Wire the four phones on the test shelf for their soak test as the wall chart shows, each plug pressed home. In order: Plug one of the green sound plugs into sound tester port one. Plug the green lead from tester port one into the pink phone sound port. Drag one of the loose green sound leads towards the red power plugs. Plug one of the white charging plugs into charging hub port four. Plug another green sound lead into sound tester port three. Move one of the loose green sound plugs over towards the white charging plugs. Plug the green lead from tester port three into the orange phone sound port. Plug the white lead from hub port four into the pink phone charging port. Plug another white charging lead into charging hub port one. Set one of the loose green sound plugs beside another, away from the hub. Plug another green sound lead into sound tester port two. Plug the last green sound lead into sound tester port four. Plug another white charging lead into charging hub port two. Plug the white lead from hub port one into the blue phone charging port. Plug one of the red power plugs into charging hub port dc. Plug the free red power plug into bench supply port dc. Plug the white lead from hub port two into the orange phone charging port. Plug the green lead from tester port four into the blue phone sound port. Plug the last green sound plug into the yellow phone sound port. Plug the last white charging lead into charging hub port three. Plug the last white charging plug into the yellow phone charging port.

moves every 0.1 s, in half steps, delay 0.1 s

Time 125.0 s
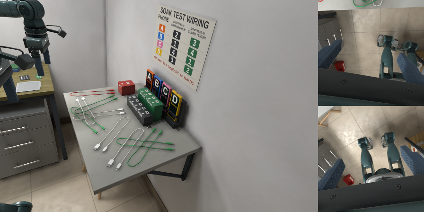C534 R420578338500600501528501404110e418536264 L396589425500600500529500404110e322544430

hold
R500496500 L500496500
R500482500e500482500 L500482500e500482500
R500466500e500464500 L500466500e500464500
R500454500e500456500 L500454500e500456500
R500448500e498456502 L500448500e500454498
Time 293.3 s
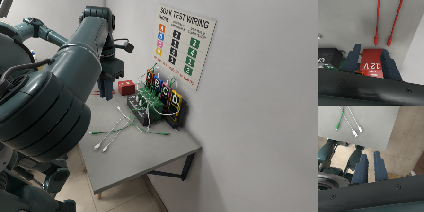C534 R473578369504600507584500446013e474538292 L440640494552585513477499597040e343570505

L501526508508458479500
L507522507503480488500
L506516505
hold
L500502500502500500500
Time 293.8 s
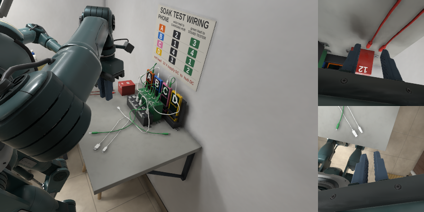C534 R473578369504600507584500446013e474538292 L441645496557577530453500588040e343577504

hold
hold
L513508508500506500479
L527516513500512500500
L533520514500516500500
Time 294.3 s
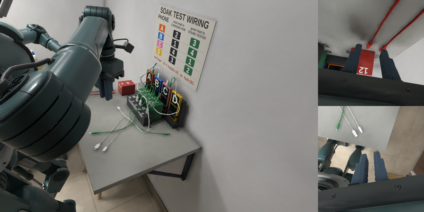C534 R473578369504600507584500446013e474538292 L443647497558576529456500590032e344578504

L529520511500514500500
L519520508500508500500
L507518505
L502512500
L500506500
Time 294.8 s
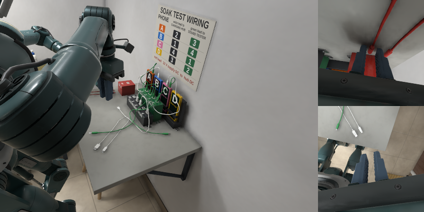C534 R473578369504600507584500446013e474538292 L448652499560577524463499593019e348579505

hold
hold
L500502500500500500481
hold
hold
hold
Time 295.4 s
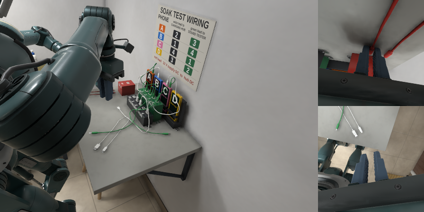C534 R473578369504600507584500446013e474538292 L448652499560576524463500593009e349580505

hold
hold
L504486502
L510470503498500504500
L518452504492498519500e532466506
L520442502486498535500e556452506
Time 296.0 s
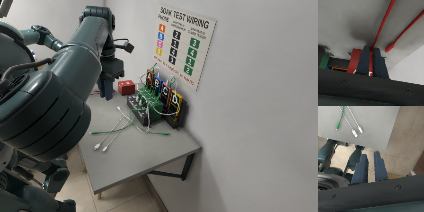C534 R473578369504600507584500446013e474538292 L449648499557579523463500593008e349578505

L521442492482506550500
L520448480477516560500
L520452470479532562500
L518458466486548557500
L518466466492558551500
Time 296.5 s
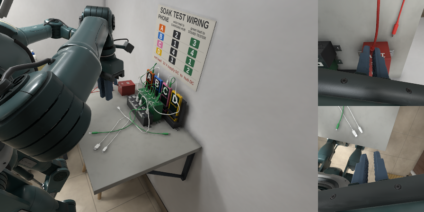C534 R473578369504600506584500446013e474538292 L455633496513599505479498598008e371567504

L518470466499560548500
L520472468505562547500
L521476470509564543500
L521480470514566540500
L523484470518568536500
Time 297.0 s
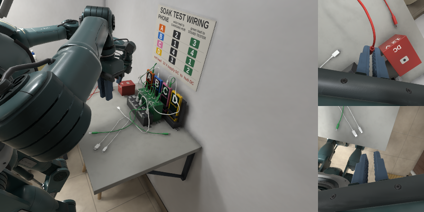C534 R473578369504600506584500446013e474538292 L461625487472595512537499593007e399562491

L527486473523570531500
L531488475525570527500
L531492477526570521500
L533496478526572517500
L535498478525572513500
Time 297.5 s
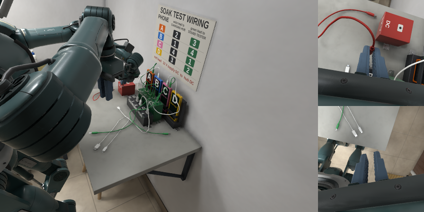C534 R473578369504600506584500446013e474538292 L469622480471579554587498550007e415559476

L535500480525572509500
L532504482520574502500
L532506484514576500500e485466510
L530508485508576499500e473470525
L528508487502578500500e461478540
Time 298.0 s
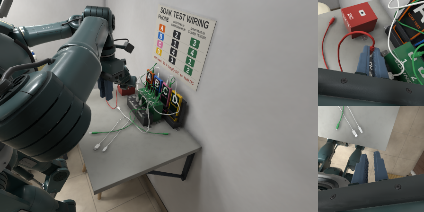C534 R473578369504600507584500446013e474538292 L478622474515565575598500481007e416553473

L525510491500578500500e452480547
L521514494498576500500e446484550
L516518498498568500500e446494548
L514518500500560500500e448510546
L512520501500540500500e464520534
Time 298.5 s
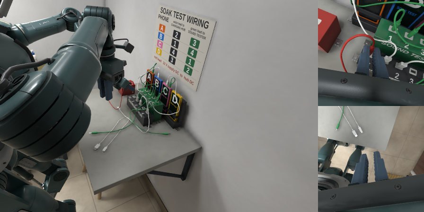C534 R473578369504600507584500446013e474538292 L484626472559565548563501422007e404549485

L509522505498518500500e481530522
L506516505
L502506502500500500500
hold
hold
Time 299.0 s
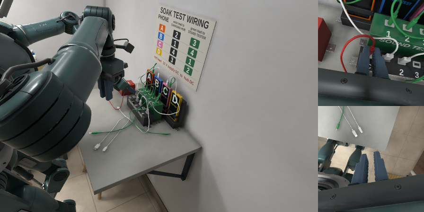C534 R473578369504600507584500446013e474538292 L485630473565565539551500414007e399554490

hold
hold
hold
hold
L500506500502502498500
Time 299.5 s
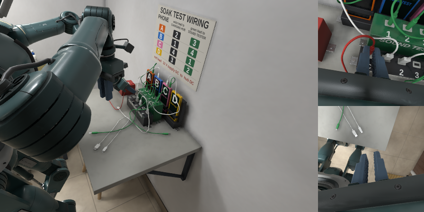C534 R473578369504600507584500446013e474538292 L485630473565565539552500414007e399554490

L500512500502502496500
L500514502
L500510502
L500510500
L500510500
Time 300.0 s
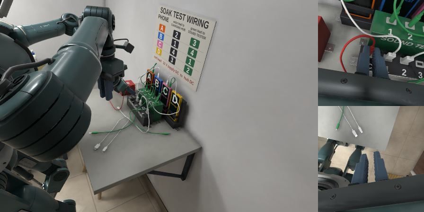C534 R473578369504600507584500446013e474538292 L485633473566564539551500414008e399556490

L498510500
L498512500
hold
hold
hold
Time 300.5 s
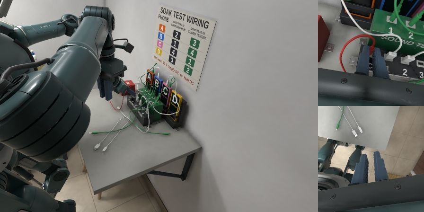C534 R473578369504600507584500446013e474538292 L485633473567563540551501414008e399557490

L498520500
L496528498
L494532497
L492538497
L494538497
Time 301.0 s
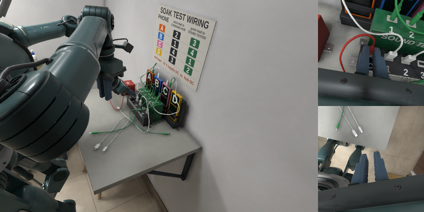C534 R473578369504600507584500446013e474538292 L485635473568561541551500414008e400558490

L498528500
L498518500
L498506500
L500502500
L500498500
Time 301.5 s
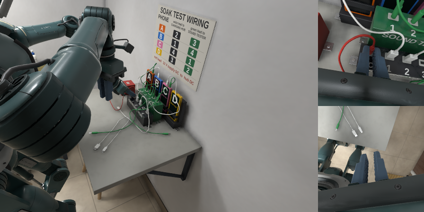C534 R473578369504600507584500446013e474538292 L485635473567563540551501414008e400558490

L500496500
hold
hold
L500498500500500500510
L498498500500500500509
L491490495
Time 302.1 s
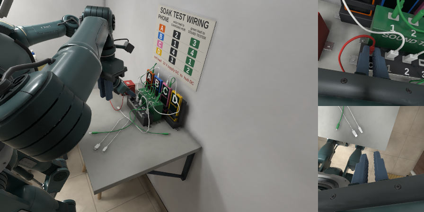C534 R473578369504600507584500446013e474538292 L485635473566564539551501414009e400558490

L477482487500498500500
L458468483495490506500
L443460484490476513500
L448472498484450520500
L458492513475426523500e529484475
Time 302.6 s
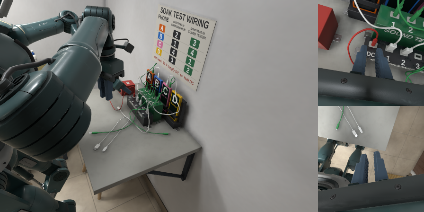C534 R473578369504600507584500446013e474538292 L477628470559568542558500419017e397552491

L465504520469414523500
L467508524468410516523
L465510526467410510500
L467512528467412506500
L468512531466412500500
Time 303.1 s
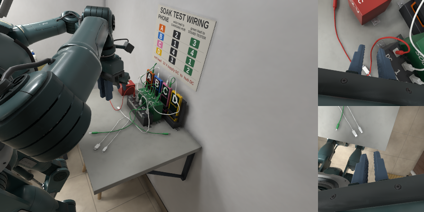C534 R473578369504600507584500446013e474538292 L467628476509588547599499484030e402553488

L470512531466412494500
L470512531469412486500
L471512529472414483500
L471512529474414477500e431514538
L473512529479412473500e427512536
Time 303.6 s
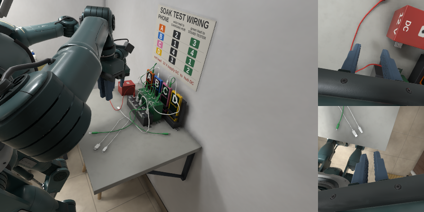C534 R473578369504600507584500446013e474538292 L458632484490599514577499563040e393560495

L473510527485412472500e418510533
L473510525489412471500
L475510525496410467500
L475510525500410466500
L477512522504412468500
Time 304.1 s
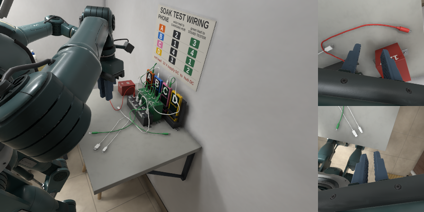C534 R473578369504600507584500446013e474538292 L451635492515599501504498600040e370563504

L480512520510412469500
L482514520515412472500
L484514518519412476500
L490514517525412479500
L494516515528412481500
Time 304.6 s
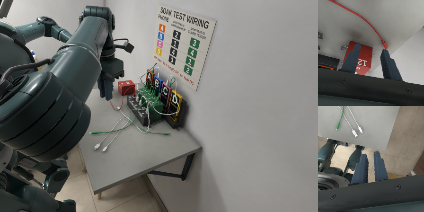C534 R473578369504600507584500446013e474538292 L445638497530590532429499570040e361567505

L496520514526422487500
L497520510523436493500
L497522508515460496500
L499522506506482497500
L499516506
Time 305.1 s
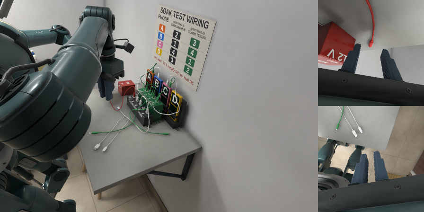C534 R473578369504600507584500446013e474538292 L444643500510577564401500515040e378574502

hold
hold
hold
L502508516500502500479
L504516535500504500500
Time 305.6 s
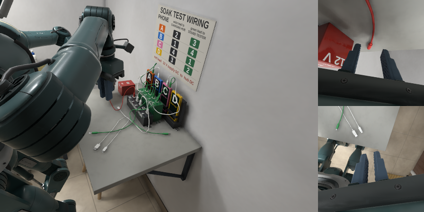C534 R473578369504600507584500446013e474538292 L445645501509576564401501513040e379575501

L505520541500506500500
L506520537500506502500
L503520525e500498500
L501518510
L502512502
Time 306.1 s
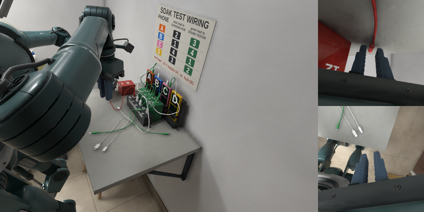C534 R473578369504600507584500446013e474538292 L446651510510576564401500516019e377576502

L500506500
L500502500500500498481
hold
hold
hold
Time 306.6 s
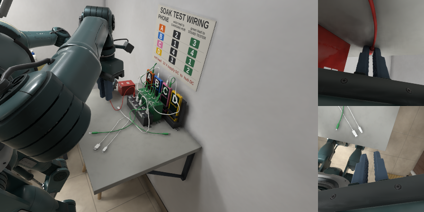C534 R473578369504600507584500446013e474538292 L445652510511576564401500516008e377577502

hold
hold
L501486506
L501466510500504500500
L505448513500518500500
L507442513500536500500
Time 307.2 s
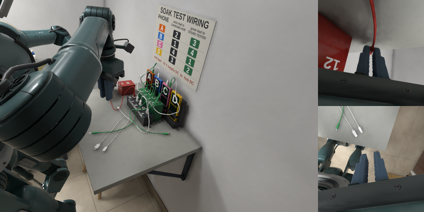C534 R473578369504600507584500446013e474538292 L446647511513576564402500519008e376575502

L507452511494558503500
L507470505487572507500
Re500500500 L510480501483578510500e427474506
L512482497482580514500e450472500
L514484498486576519500
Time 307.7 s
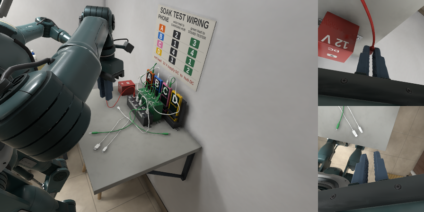C534 R473578369504600507584500446013e474538292 L448637513539583539430499572008e358567506

L514486498488574519500
L512486497492574521500
L513488495493574523500
L515488494497576526500
L515490494501578526500
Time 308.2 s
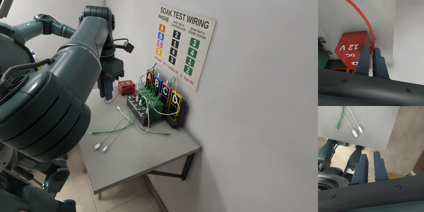C534 R473578369504600507584500446013e474538292 L451633513535594504492499600008e358564505

L515490494505580527500
L515488494509580525500
L515488494513578524500e572488484
L515488496515578524500e569486480
L517488496520578522500e561482477
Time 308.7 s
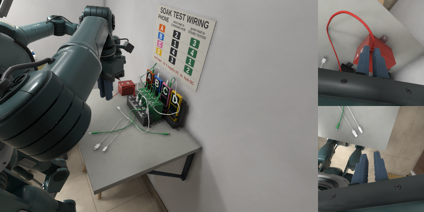C534 R473578369504600507584500446013e474537292 L456630511508600495562499579008e376562503

L517488496524576519500
L517486496527576513500
L515488496527578511500
L517488496529576507500
L517488494530576501500
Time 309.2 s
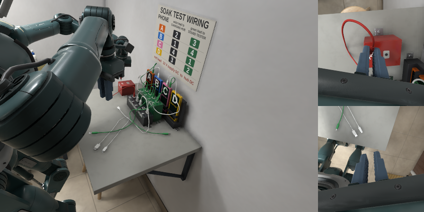C534 R473578369504600507584500446013e474538292 L460627510497598518599500517008e387558498

L517488494530576497500
L515488496531574493500
L517488496529574489500
L517490496530574485500e448492516
L517492496529574479500e437500519
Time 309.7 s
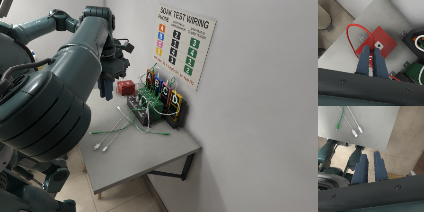C534 R473578369504600507584500446013e474538292 L465623508524589540585501448008e381555500

L516494498525570473500e429512520
L516504500526552469500
L518514502526528465500
L518522502517510474500
L514524504
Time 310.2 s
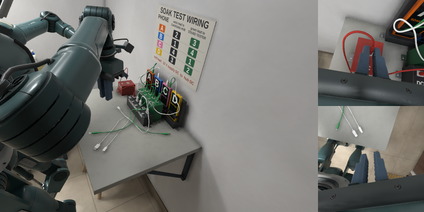C534 R473578369504600507584500446013e474538292 L469625508564567539552501414008e367559504

L507516507
L504508502500500500500
hold
hold
L500504502
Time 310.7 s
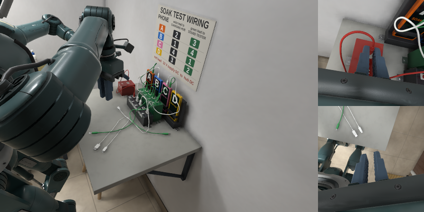C534 R473578369504600507584500446013e474538292 L471628508565564540552501414008e368563504

L500510502
L500512502
L500512500
L500510500
L500510500
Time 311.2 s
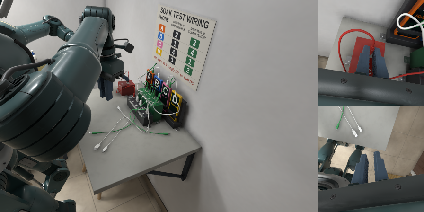C534 R473578369504600507584500446013e474538292 L471630509565564540552501414008e368564504

L498510500
L498510500
L498510500
hold
hold
L498518498
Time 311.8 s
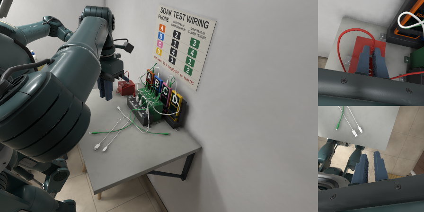C534 R473578369504600507584500446013e474538292 L471631508566564540552501414008e368565504

L496526498
L494530497
L494534497
L496530498
L496528500
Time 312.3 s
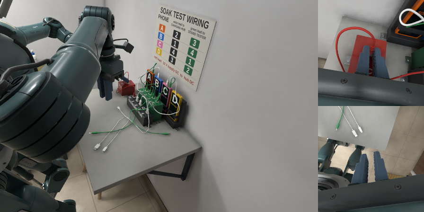C534 R473578369504600507584500446013e474538292 L471633508567562541552501414008e368566504

L498518500
L498506500
L500502500
L500498500
L500496500
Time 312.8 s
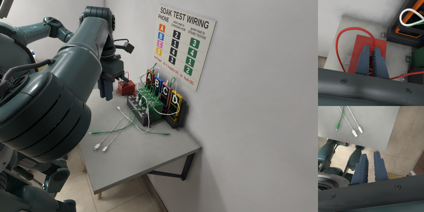C534 R473578369504600507584500446013e474538292 L471633508566564540552501414008e368566504

hold
hold
L500498500500500500510
L498498500500500500509
L489490493
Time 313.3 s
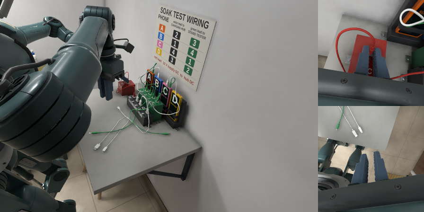C534 R473578369504600507584500446013e474538292 L471632508565565540552501414014e368565504

L478480483500498502500
L465468468495488506500
L461462455491472511500
L473474453484444516500e566468483
L491492455480418520523
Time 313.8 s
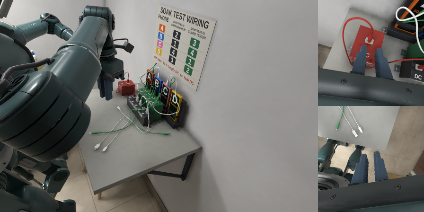C534 R473578369504600507584500446013e474538292 L463625501555570546564500423017e366562504

L501502456476406517500
L505508454472402513500
L505510452471402507500
L507512453472404501500
L509512453472404497500
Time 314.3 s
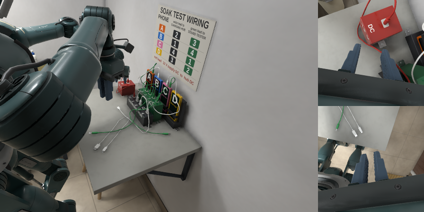C534 R473578369504600506584500446013e474538292 L464626489500587550600499502040e395560494

L511512453473404491500
L511514455478404485500
L509514457480404482500
L509512457482404478500
L511512457487404474500
